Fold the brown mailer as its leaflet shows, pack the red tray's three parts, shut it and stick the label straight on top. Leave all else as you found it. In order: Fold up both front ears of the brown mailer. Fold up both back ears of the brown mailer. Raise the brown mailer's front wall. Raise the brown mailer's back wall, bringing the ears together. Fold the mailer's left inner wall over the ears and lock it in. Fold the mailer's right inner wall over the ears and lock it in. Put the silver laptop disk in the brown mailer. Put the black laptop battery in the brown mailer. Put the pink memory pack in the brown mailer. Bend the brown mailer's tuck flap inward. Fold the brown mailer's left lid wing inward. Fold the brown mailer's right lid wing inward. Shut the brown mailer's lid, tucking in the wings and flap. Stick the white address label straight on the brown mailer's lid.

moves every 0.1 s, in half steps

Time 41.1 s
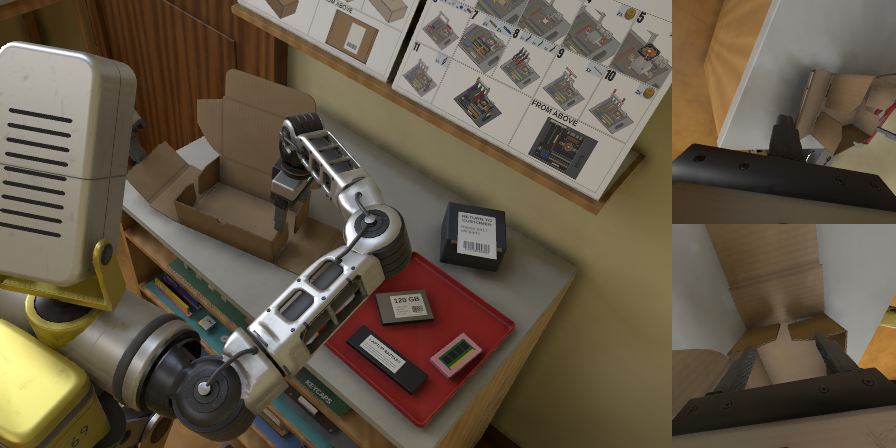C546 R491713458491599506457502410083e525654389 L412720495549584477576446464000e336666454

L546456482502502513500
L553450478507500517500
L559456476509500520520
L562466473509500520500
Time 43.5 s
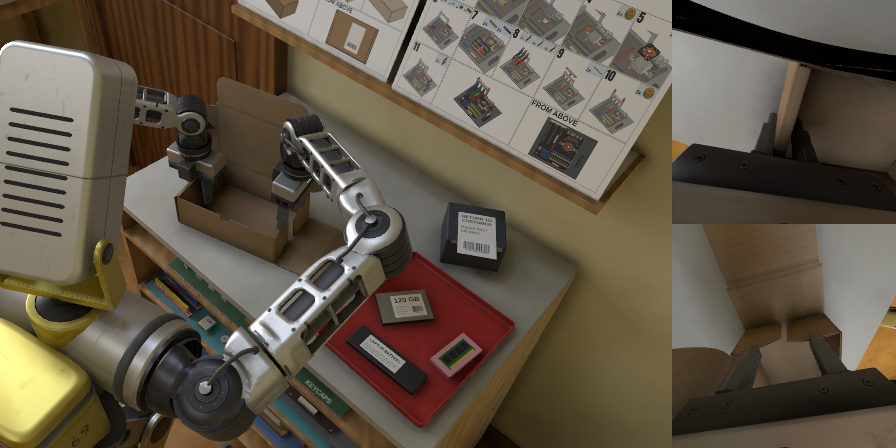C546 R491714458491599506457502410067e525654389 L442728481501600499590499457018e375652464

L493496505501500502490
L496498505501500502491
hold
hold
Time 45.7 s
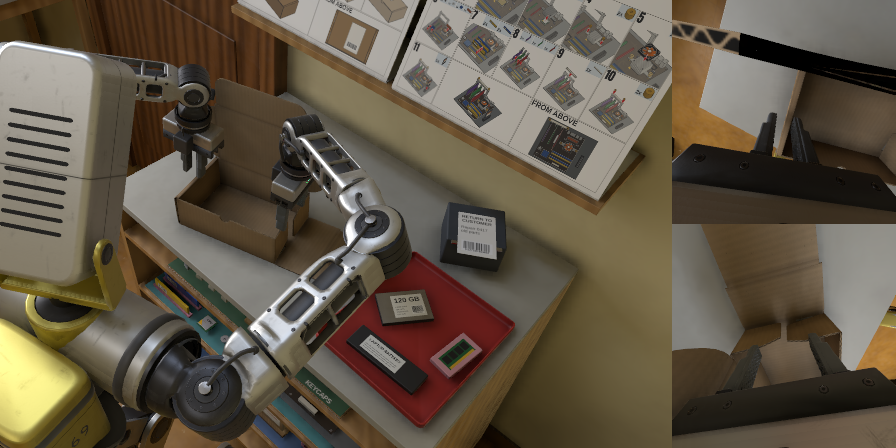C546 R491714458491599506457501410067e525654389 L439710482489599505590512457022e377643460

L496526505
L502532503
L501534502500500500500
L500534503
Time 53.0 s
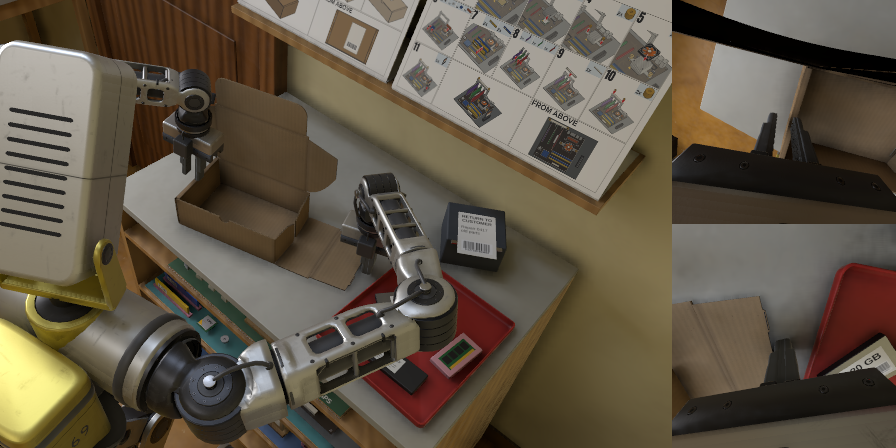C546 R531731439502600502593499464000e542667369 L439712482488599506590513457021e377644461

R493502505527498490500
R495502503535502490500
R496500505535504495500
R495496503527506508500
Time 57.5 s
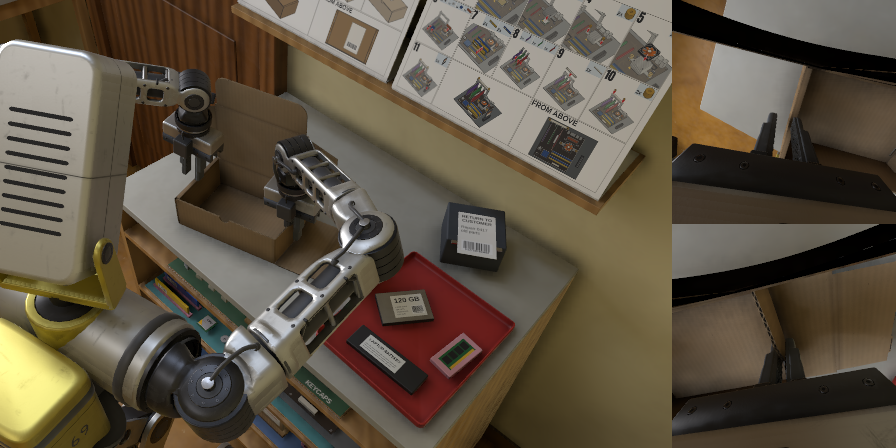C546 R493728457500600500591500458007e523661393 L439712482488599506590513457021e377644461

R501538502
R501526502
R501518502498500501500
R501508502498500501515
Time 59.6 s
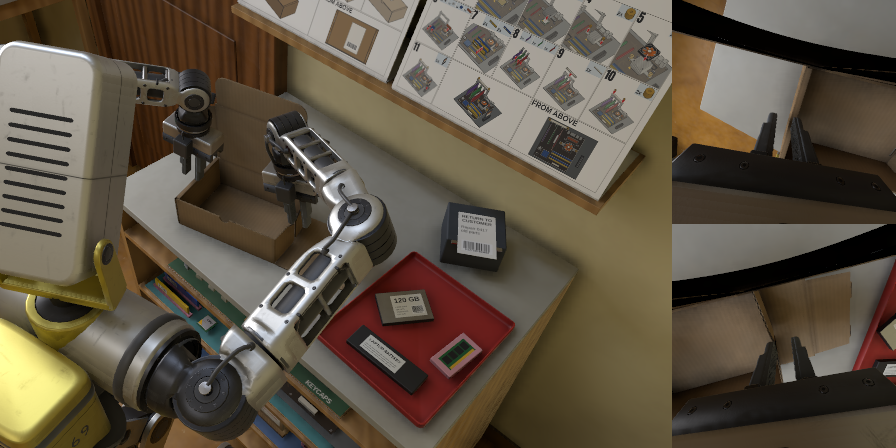C546 R496716455513599494590486458022e519654394 L439712482488599506590513457021e377644461

R522464489
R543460477501500504478
R562482463503500508500e551488444
R577510460504500509500e558500437
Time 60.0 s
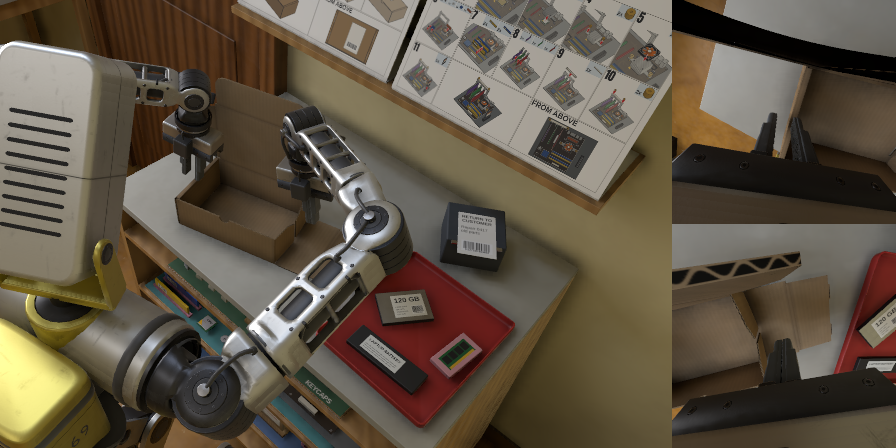C546 R504710450510599496590489458000e526651386 L439712482488599506590513457021e377644461

R578526462504500509500
R576536469501500509500
R574544473501500509500
R573550475503500508500
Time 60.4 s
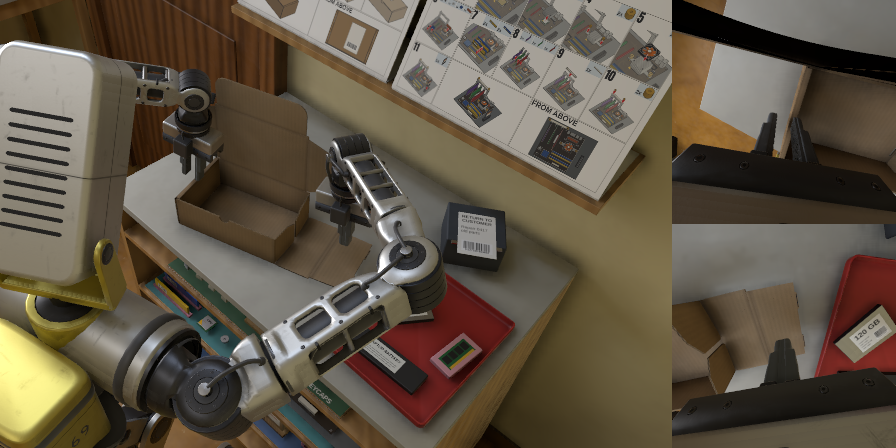C546 R521716442503600498591497458000e537655374 L439712482488599506590513457021e377644461

R572548476503500505500
R554538484
R530520494501500502500
R510508500
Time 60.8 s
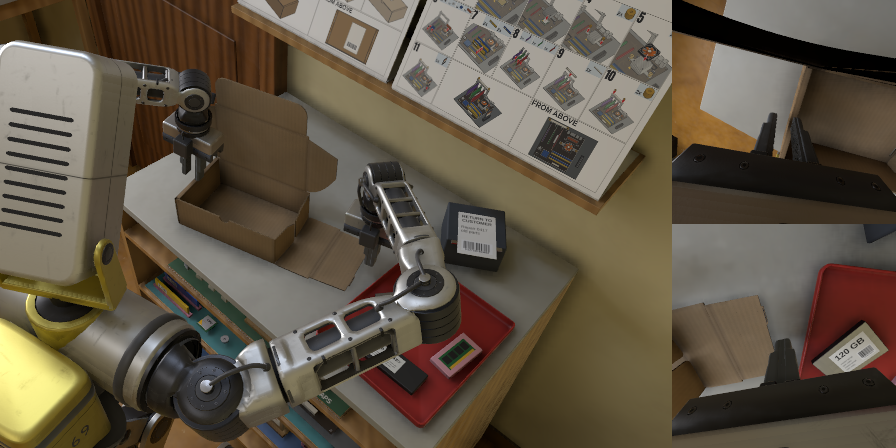C546 R532724438500600500591500458000e541660368 L439712482488599506590513457021e377644461

hold
hold
hold
R498526504
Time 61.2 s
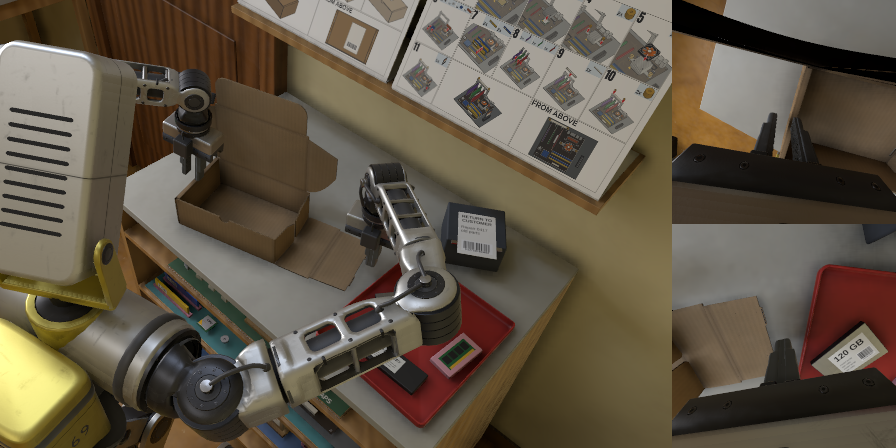C546 R532724438500600501591500458000e541660367 L439712482488599506590513457021e377644461

R496548505
R495546506498492501500
R491524509498486501500
R490510510500490500500
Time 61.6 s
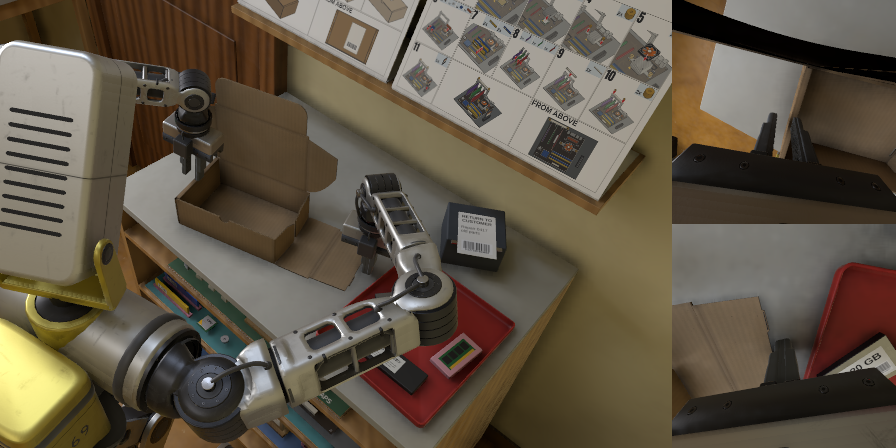C546 R531731439500600500593500463000e541664369 L439712482488599506590513457021e377644461

R489506508502496499500
R489504508514500495500
R493502505527500490500e516490460
R497502502535502490500
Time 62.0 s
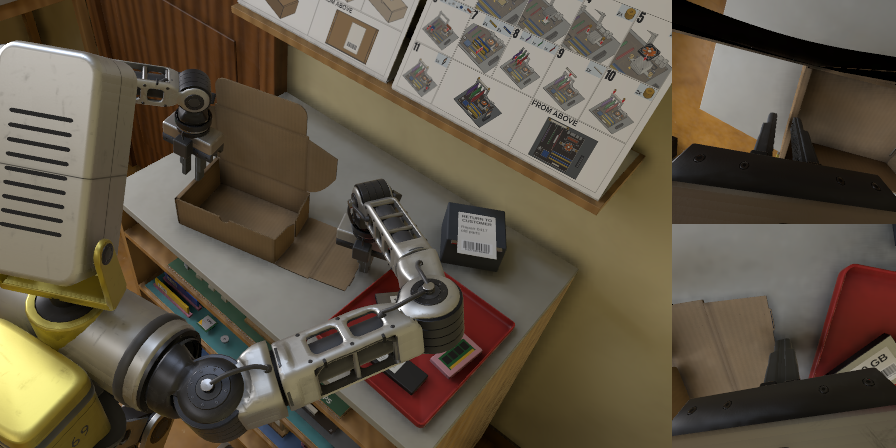C546 R530731440506599514593500464000e543663366 L439712482488599506590513457021e377644461

R497500502534502493500
R495496503526506509500
R493492505517510525500
R495486506513510532500
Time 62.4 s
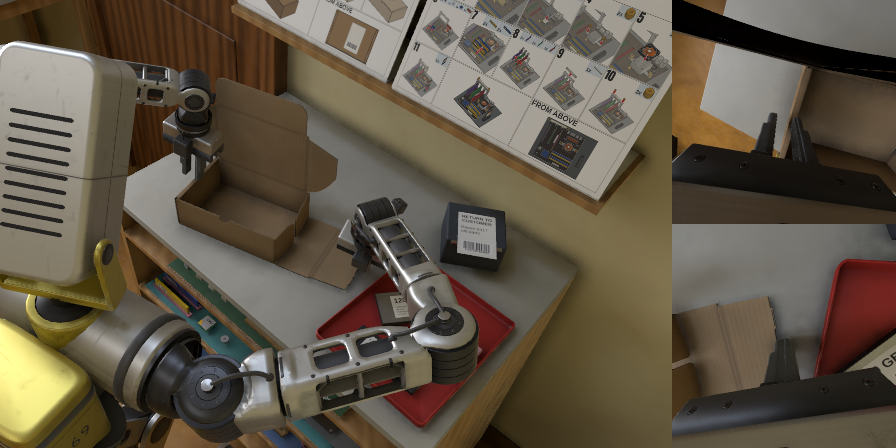C546 R529729440498595531590515460000e546664356 L439712482488599506590513457021e377644461

R492484506511506536500
R490484507509500537500
R489484508508496539500
R487484509506494540500
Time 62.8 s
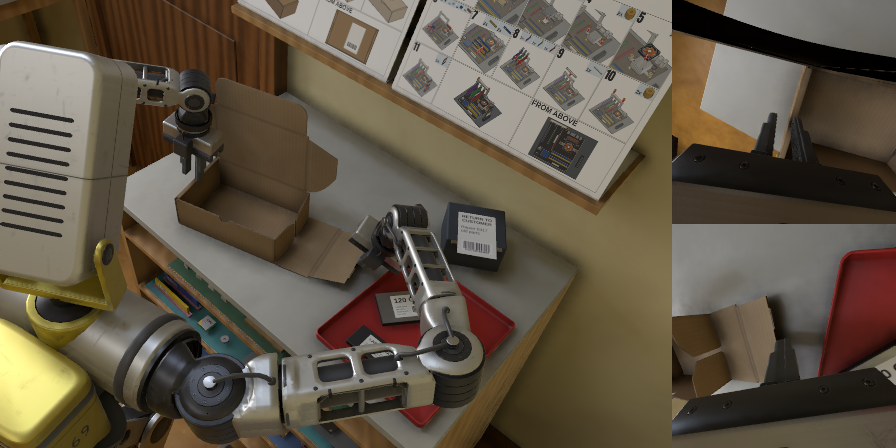C546 R528726440473589537583541462000e548668350 L439712482488599506589513457021e377644461

R485486510502492540500
R483488510494488536500
R476488512489486530500
R472488515486488515500
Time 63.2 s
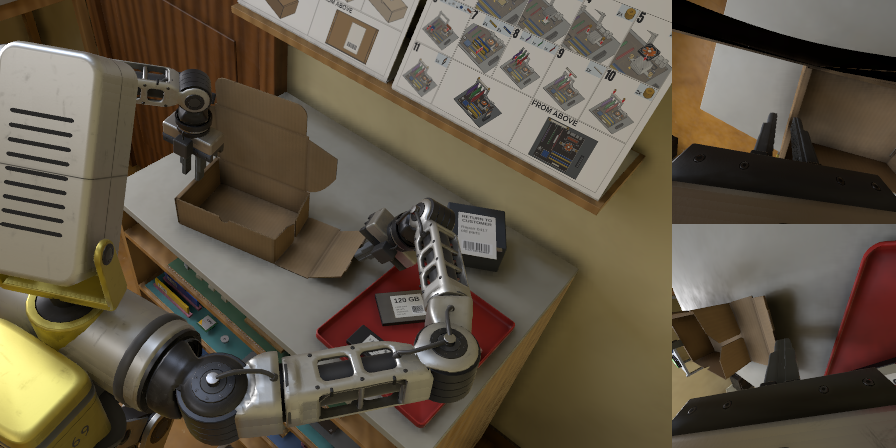C546 R526722442451582530574557465000e547672353 L439712482488599506590513457021e377644461

R465488517484490502500
R472496515
hold
hold
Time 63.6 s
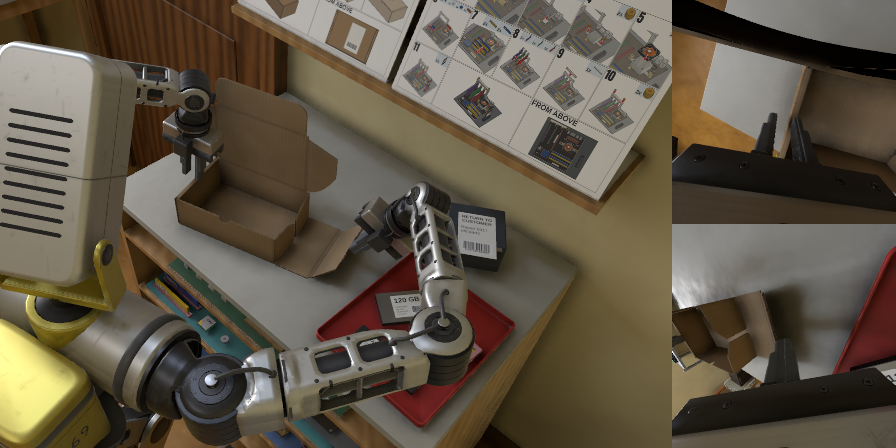C546 R523719443451584524576555465000e546670358 L439712482488599506590513457021e377644461

hold
R470492516494500495500e492480520
R450470526492500489500e486462532
R436460531491498484500
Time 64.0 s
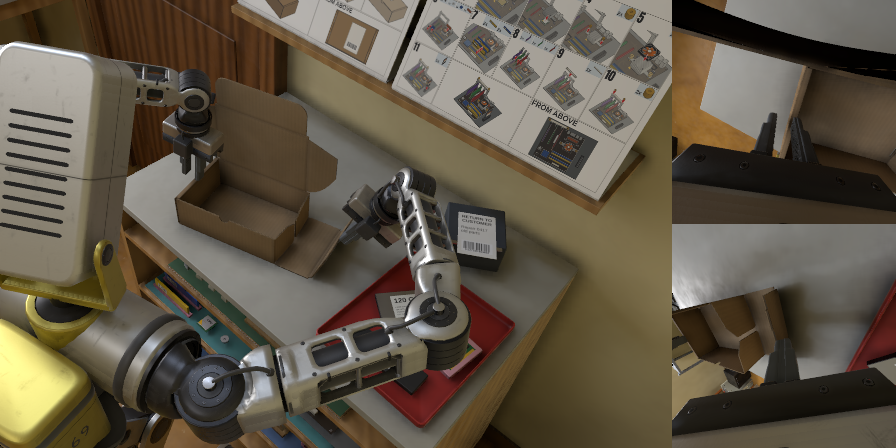C546 R517714446455587521579550463000e545666362 L439712482488599506590513457021e377644461

R440462530491500480520
R444466528489500478500
R448476527491500480540
R456492524491500484530
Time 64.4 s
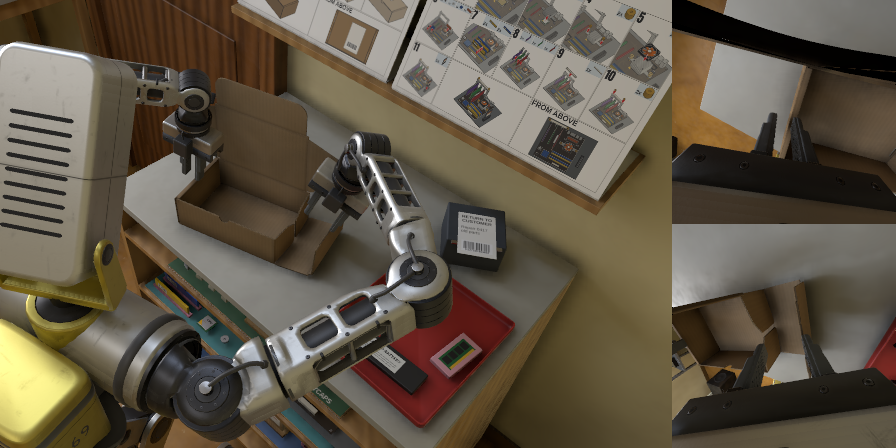C546 R506708451468593516585536461049e539658372 L439712482488599506590513457021e377644461

R463504521495500489531
R467514519496500491500
R465524520496500491500
R457532523495500493500
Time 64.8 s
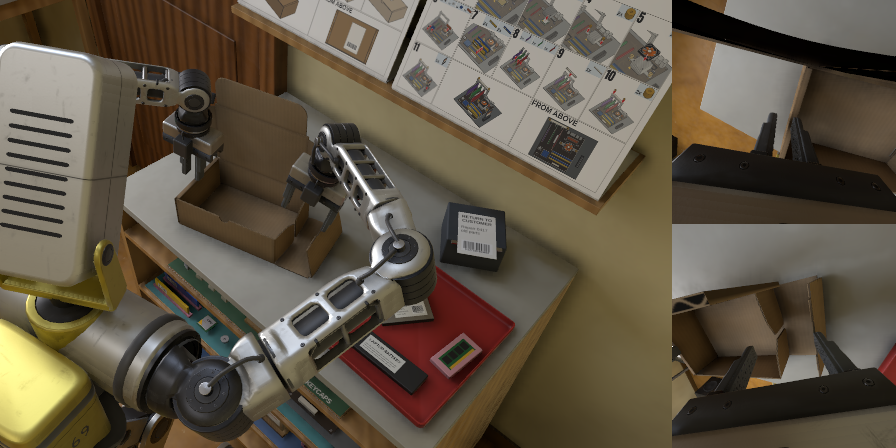C546 R497711455477597512587526459080e533655380 L439712482488599506590513457021e377644461

R453536523498500497486
R461540520495500489500e466498541
R470540516489500478494
R479540512487500475500
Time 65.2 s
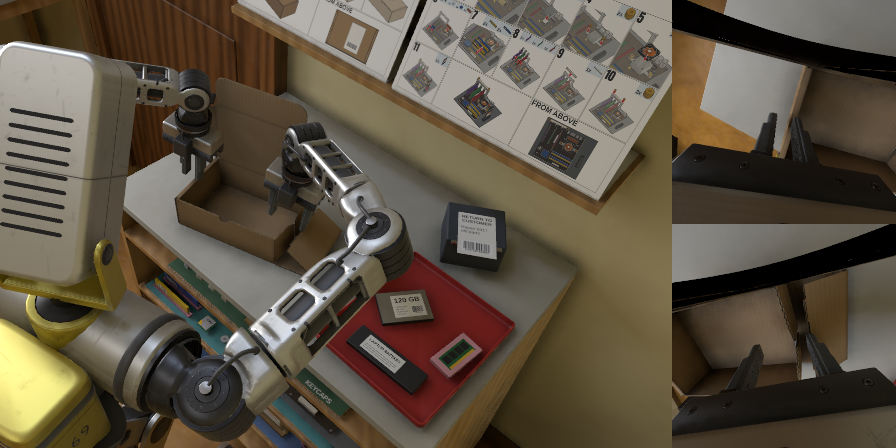C546 R490717458486599507589516458061e525655389 L439712482488599506590513457021e377644461

R489544508488500476493
R498550504492500481500
R501550502495500489486
R509538499497500495500
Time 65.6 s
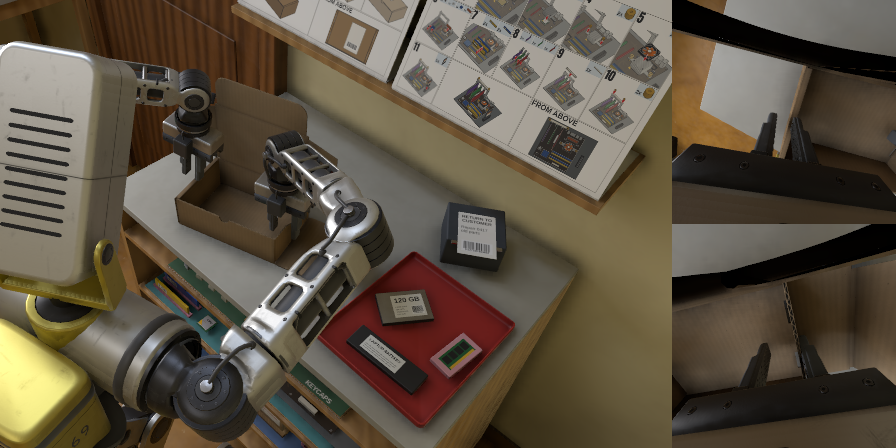C546 R488728459500600500591500458040e519657396 L439712482488599506590513457021e377644461

R513522498499500498484
R515510497
R514502495
R514490495
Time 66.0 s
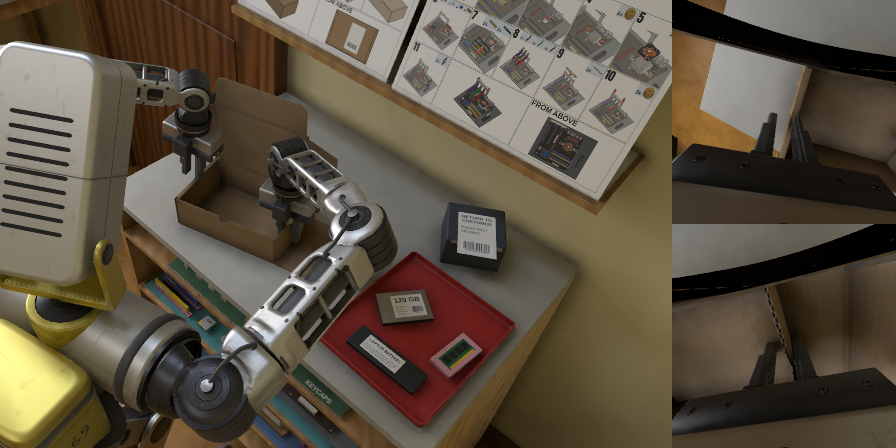C546 R491730458500600500591500458024e520658395 L439712482488599506590513457021e377644461

R512482496
R507488500
R503498500
hold
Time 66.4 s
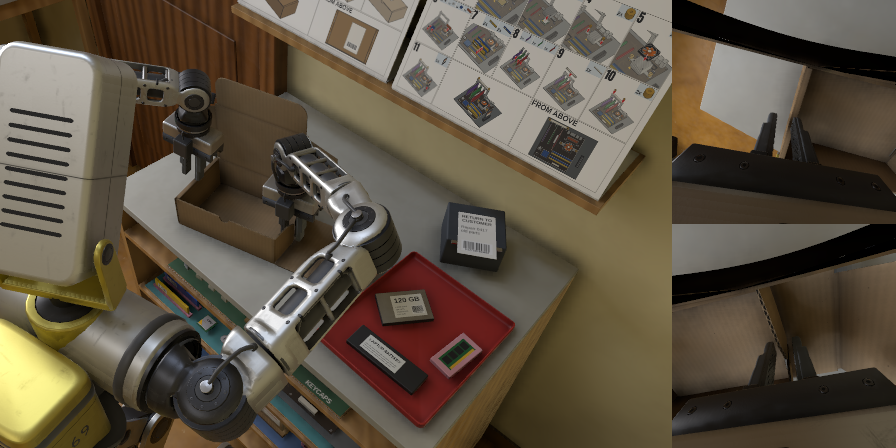C546 R492727457500600500591500458024e522657393 L439712482488599506590513457021e377644461

R501502502500500500484
hold
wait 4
R501504504
R501522504
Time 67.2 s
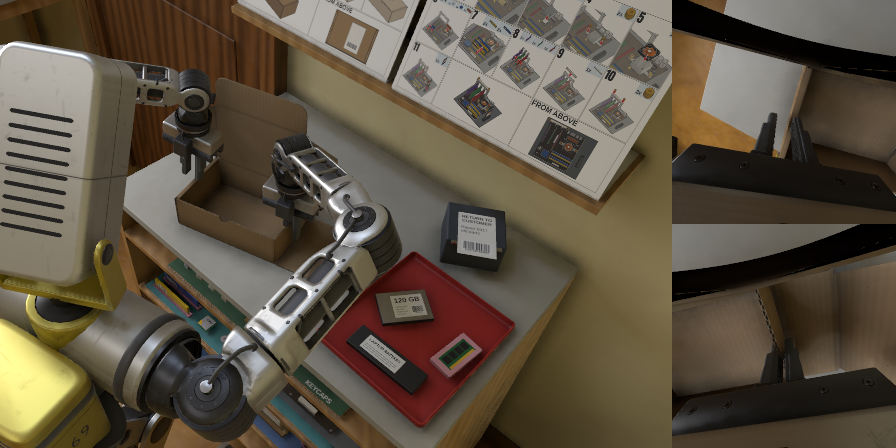C546 R492727457500600500591500458005e522657393 L439712482488599506590513457021e377644461

R501538502
R501538502
R501526502
R501518502
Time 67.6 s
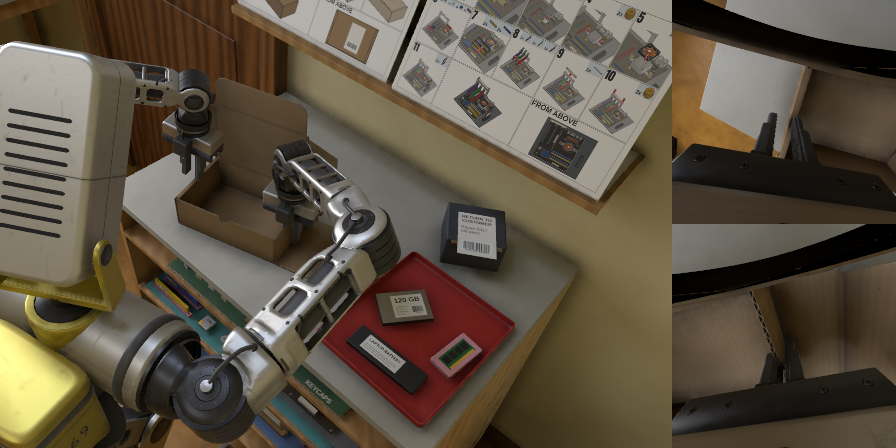C546 R493731457500600501591500458005e522659394 L439712482488599506590513457021e377644461

R501506502498500501517
R501500502
R501488502e497486500
R501454502
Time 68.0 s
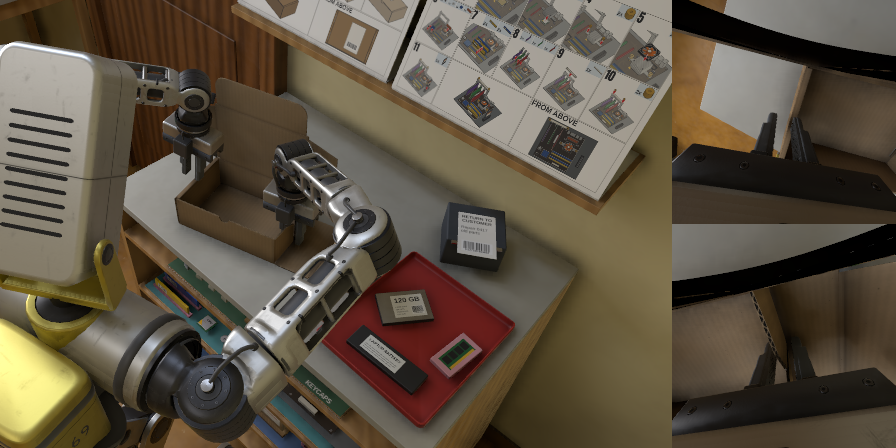C546 R492730457500600500591500458022e522658394 L439712482488599506590513457021e377644461

R500420503499500498500
R501410502496500491500
R506420501491500484500
R512454496491500484500
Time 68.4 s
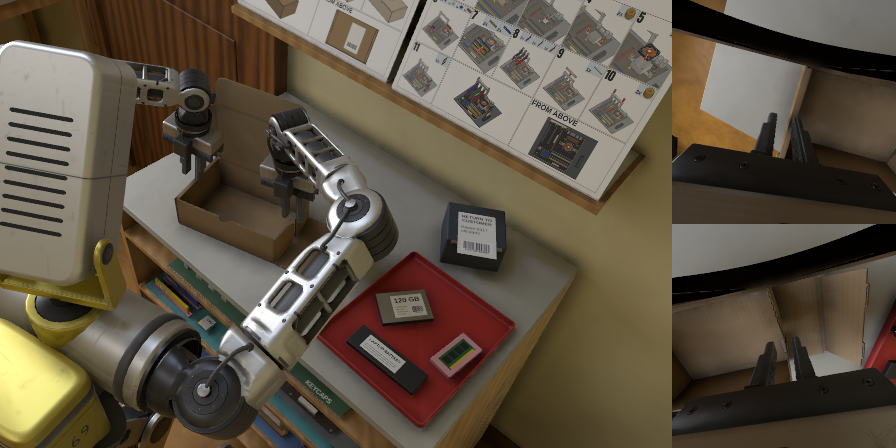C546 R493712457506600497590493458022e518649393 L439712482488599506590513457021e377644461

R518490495492500486500
R515516497
R506526501
R501530502
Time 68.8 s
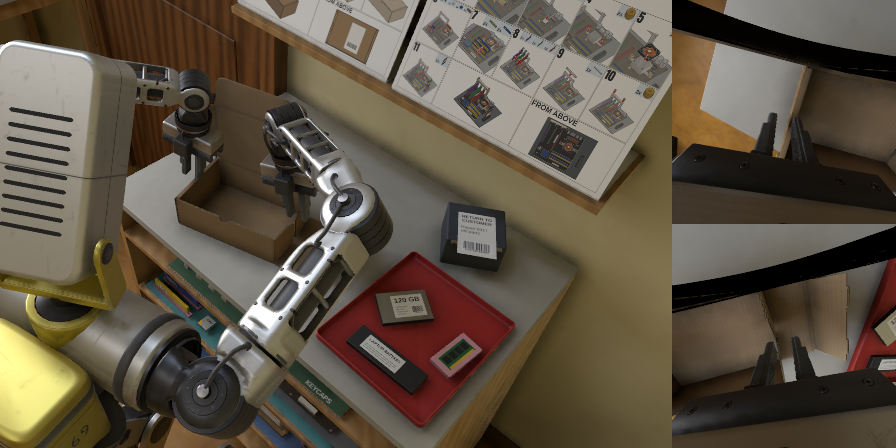C546 R495712456512599494590486458022e517649394 L439712482488599506590513457021e377644461

R501530502
hold
R502508503
hold
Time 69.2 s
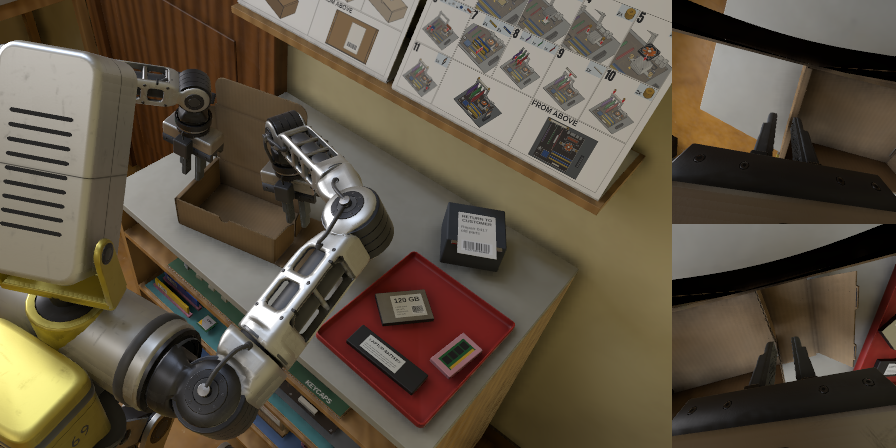C546 R495716456512599494590486458022e518650394 L439712482488599506590513457021e377644461

hold
R518474495501500502500 L501510502
R538448485503500508478e531474461 L507496500499500498479
R562456473510500525500e565486432 L531482488496500491500
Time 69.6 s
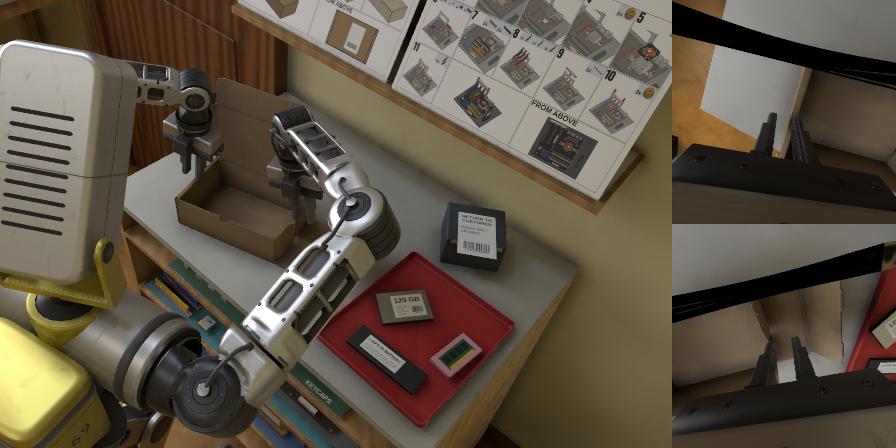C546 R499711454510599495590489458017e521648390 L439712483488599505590513457010e377644461

R573482465518500539500 L556474472493500483500
R583494461522500545500 L578488462490500475500e523502501
R581500462521500547500 L586512459485498469500e521514505
R575508464521500547500 L573540465484498467500
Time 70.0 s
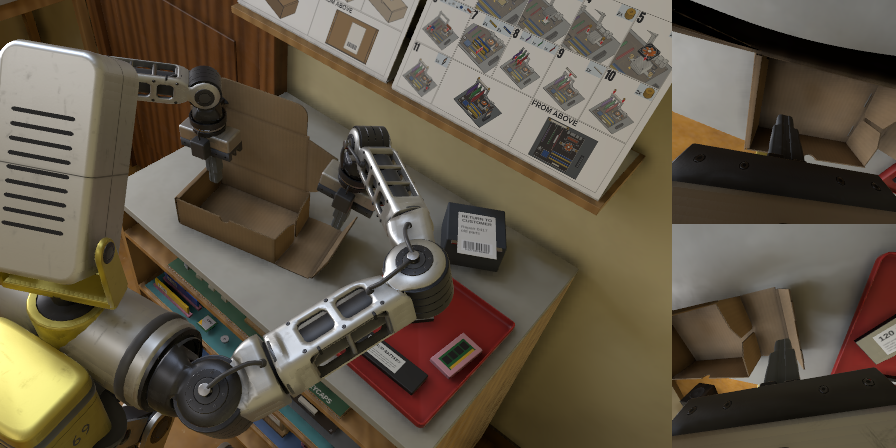C546 R516708446479597510588524459000e539654370 L454710475506600497590494458000e381644461

R564524469520500542500 L558562474485500469500
R528552488512500528500 L539580482489500478500
R486580508 L525582490495500489500
R461594518e496528522 L511562495
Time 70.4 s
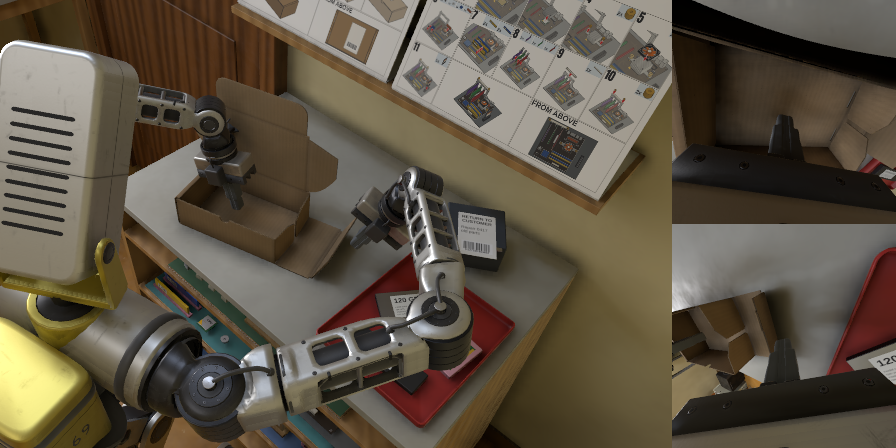C546 R523718443459589519581546462000e545665361 L464725471521597490588476459000e383655465

R458588520 L503538498500500497500
R463552517 L502532499e504510502
R469518515 L502536499e507514503
R476502512 L502530499e507514503
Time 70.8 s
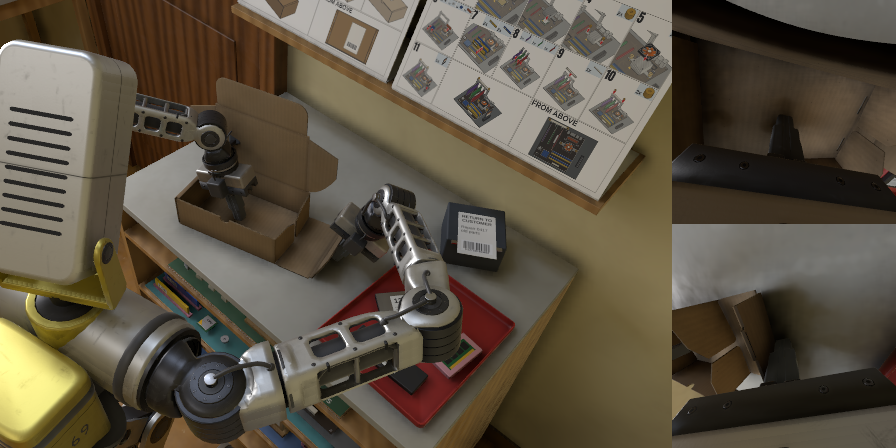C546 R514730447459589519581545462000e543669366 L464731471523597490588475459000e383657465

R483502510500500500500 L502530499e508510501
R487496509
R490490507 L502530499
R492482506
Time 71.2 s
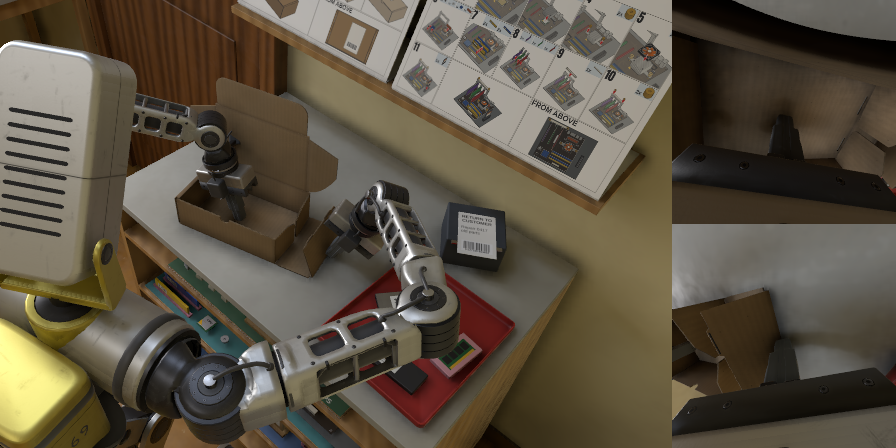C546 R512728448460589519581545462000e543668367 L464731471523597490588475459000e384657465

R490478507
R487476509
R485472510
R481470511
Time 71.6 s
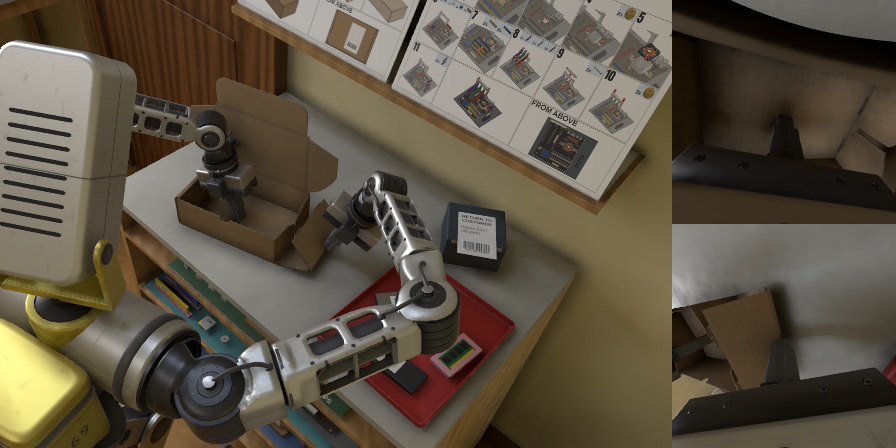C546 R511724448460590519581545462000e542666368 L464731471523597490588475459000e384657465

R478470513
R473470514500500500500
R472472515499500498500
R481484511
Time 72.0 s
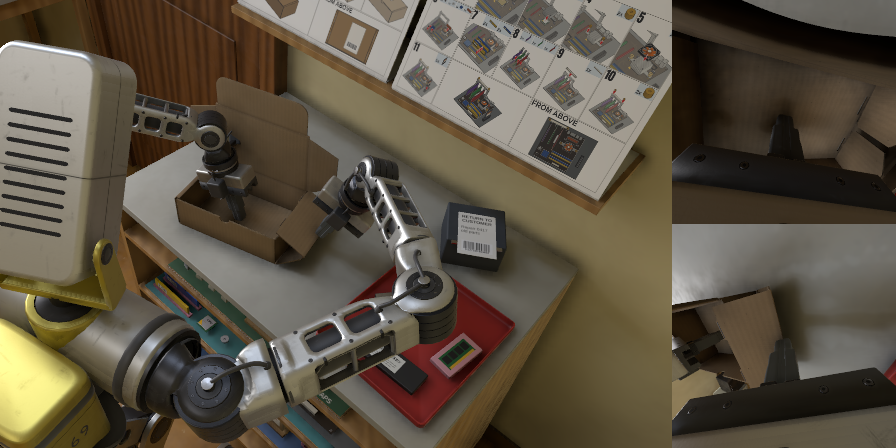C546 R506716451461590519581544462000e541662370 L464731471523597490588475459000e384657465

hold
L502530499498500501500
hold
R496504505
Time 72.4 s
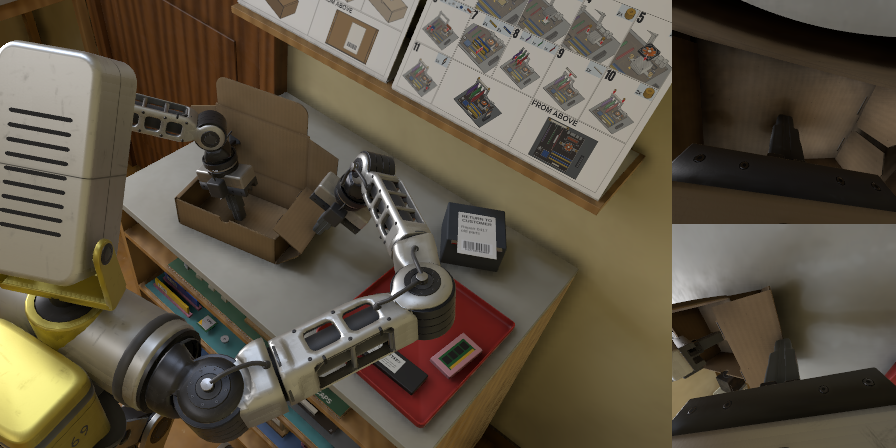C546 R505716451461590519581544462000e540662371 L464731471523597490588475459000e384657465

R490502507504498509500
R483498510507498517500
R478498513507500520500
R472496515505500518500
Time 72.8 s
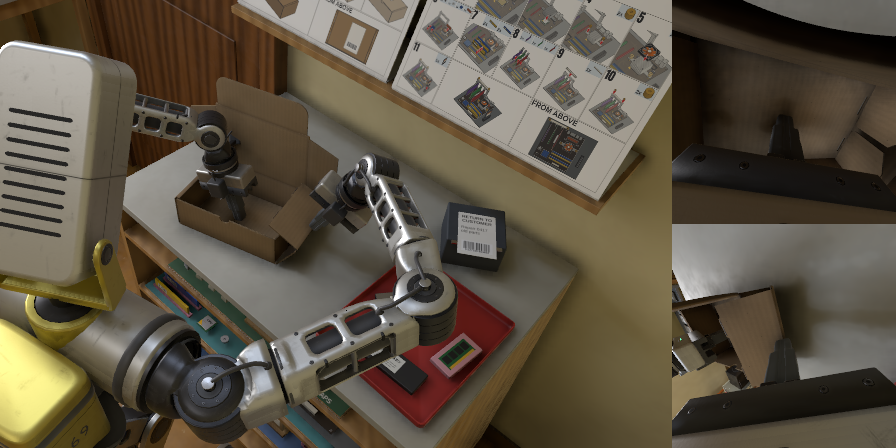C546 R503714452453585523577553464000e541664370 L464731471523597490588475459000e384657465

R470498516504500512500
R468500517
R470504516498498497500e488490521
R475508513495498493500e486484522
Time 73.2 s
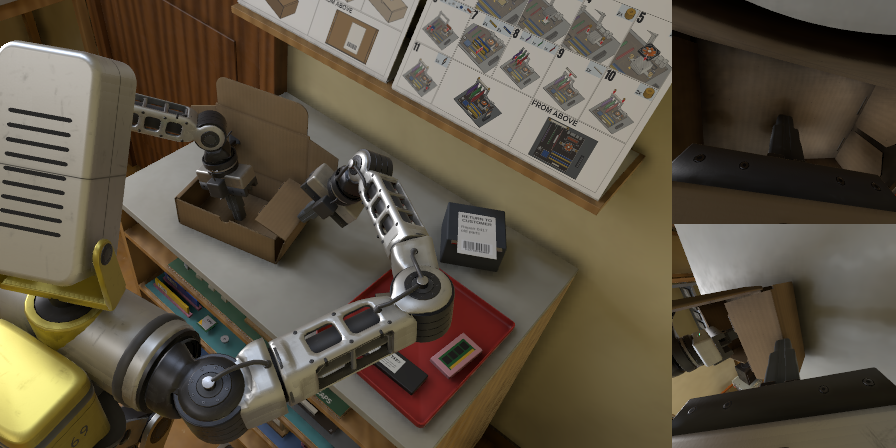C546 R496711455449582525575557466000e540664372 L464731471523597490588475459000e384657465

R484510509
hold
R500512503497500500500
hold
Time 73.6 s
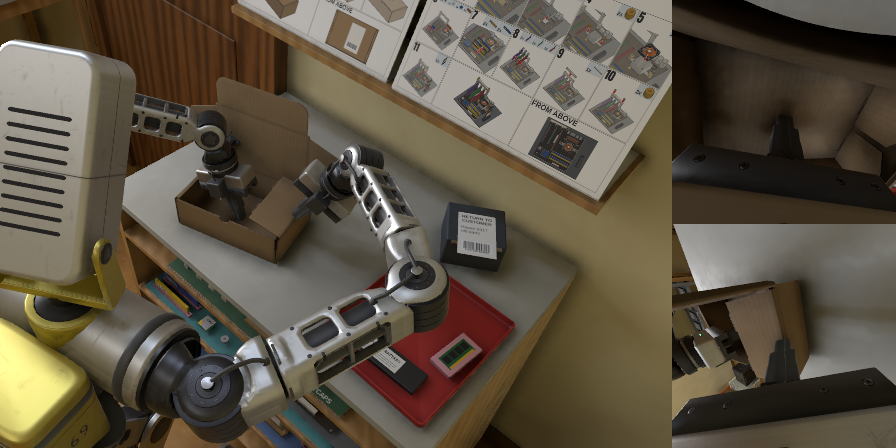C546 R494711456450583524576555465000e539663374 L464731471523597490588475459000e384657465

hold
hold
R506500498491500484500
R514488495486500473522
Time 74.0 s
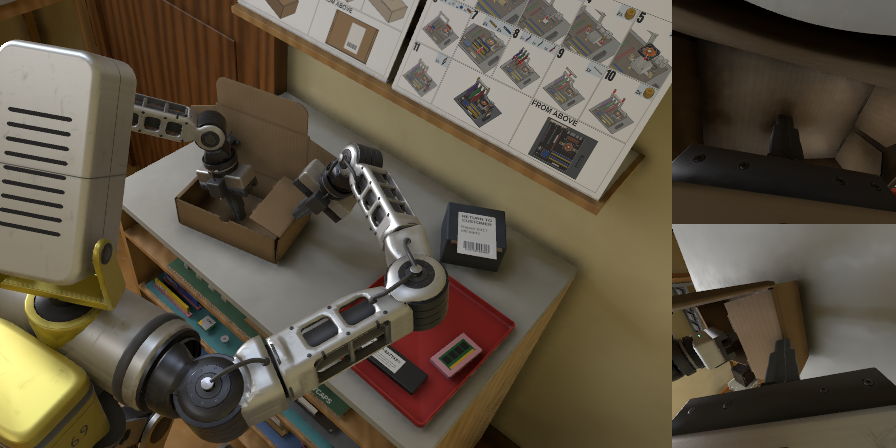C546 R494711456451584523576554465000e538661375 L464731471523597490588475459000e384657465

R520494493487500475500
R530510491491500484531
R530518491497500495500
R527516493502500506524
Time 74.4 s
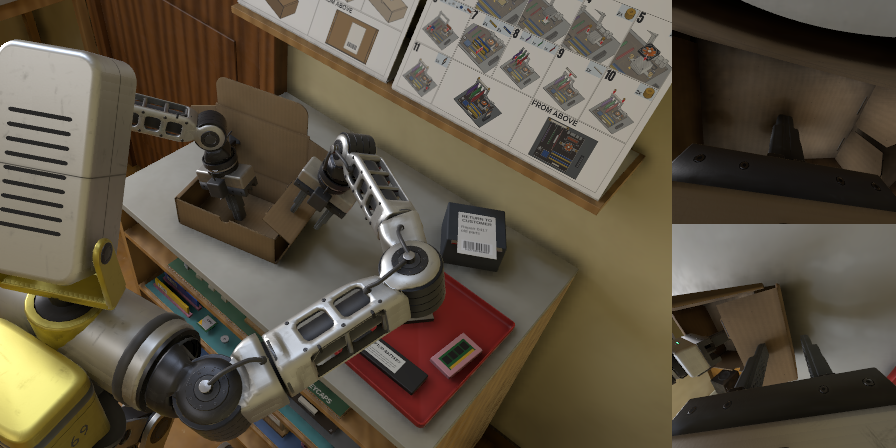C546 R499710454465592516584539461046e537658375 L464731471523597490588475459000e384657465

R523518494507500517500
R515518497511500526500
R495514506514500534500
R474506516517500537496
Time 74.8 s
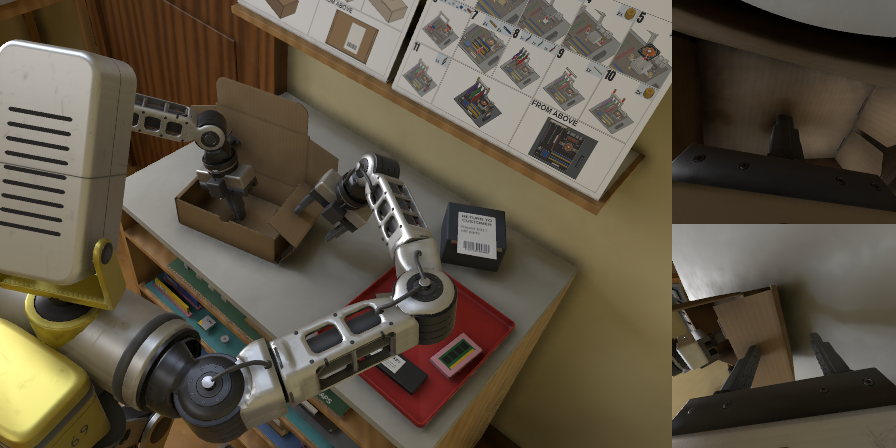C546 R502714453449583523575556465070e541665369 L464731471523597490588475459000e384657465

R467504519511502526500e503522498
R464506518504500509491e494500512
R464506518492500486500e481478533
R468508517484500467500e466456553
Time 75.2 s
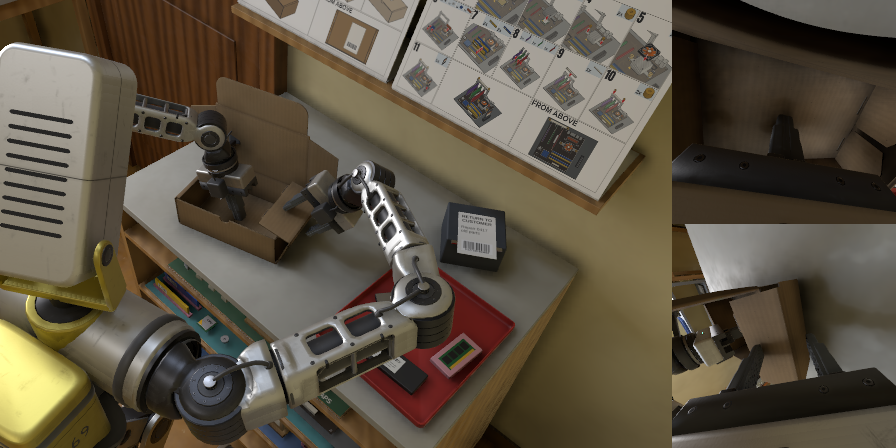C546 R494714456443578526571563467060e540667372 L464731471523597490588475459000e383657465

R474510516480500455500
R484514512477500450500
R488520511476500448500
R490528510475500451500
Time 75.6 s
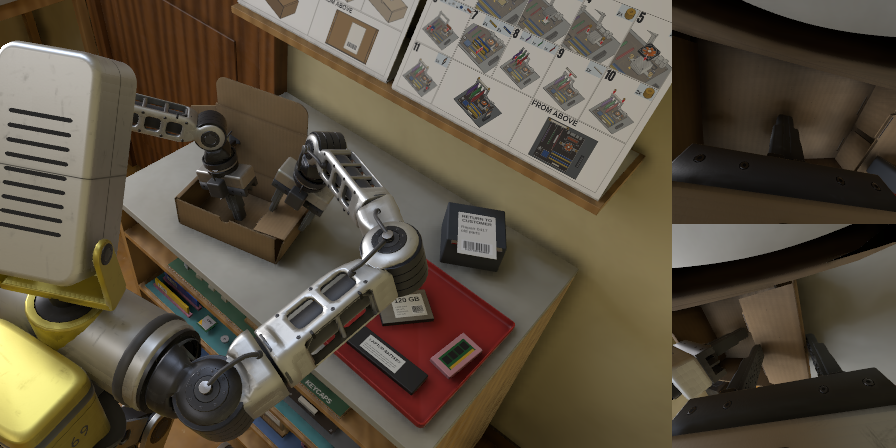C546 R489716459475596512587528460060e529655386 L464731471523597490588475459000e384657465

R493534507481500459500
R496540505486500470494
R501554502492500481500
R504558499493500490486
